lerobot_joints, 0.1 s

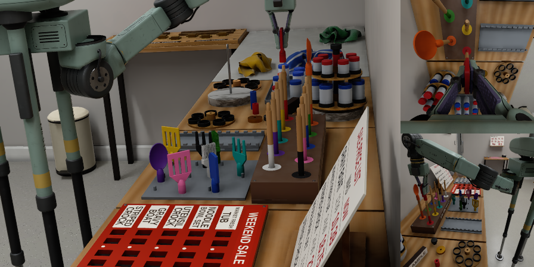R joints -54 112 75 70 73 111 73, 768 151 288, -1 0 -100, -99 11 1, 6. Torso joints 615. Base. Camera 757 -1766 655, -12 94 -31, 99 10 -8
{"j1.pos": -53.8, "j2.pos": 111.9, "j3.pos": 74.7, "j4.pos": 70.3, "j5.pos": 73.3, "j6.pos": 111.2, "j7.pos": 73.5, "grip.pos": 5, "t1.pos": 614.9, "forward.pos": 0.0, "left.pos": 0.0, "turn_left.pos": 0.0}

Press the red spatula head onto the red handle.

{"j1.pos": -53.8, "j2.pos": 111.6, "j3.pos": 74.9, "j4.pos": 70.5, "j5.pos": 73.5, "j6.pos": 111.0, "j7.pos": 73.4, "grip.pos": 0, "t1.pos": 614.9, "forward.pos": -0.1, "left.pos": 0.1, "turn_left.pos": 0.0}
